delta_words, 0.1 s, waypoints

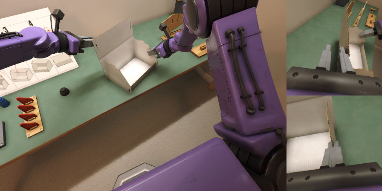R 39 483 597, -61 64 48, 61 -1 79, 1. L -221 367 524, 53 47 71, 80 1 -60, 20. Camera 579, 0 83 56, 100 0 0

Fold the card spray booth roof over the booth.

R left 1 down 7 away 1 tipaway 0 close 1 L right 24 up 20 near 15 tipaway 0 open 1
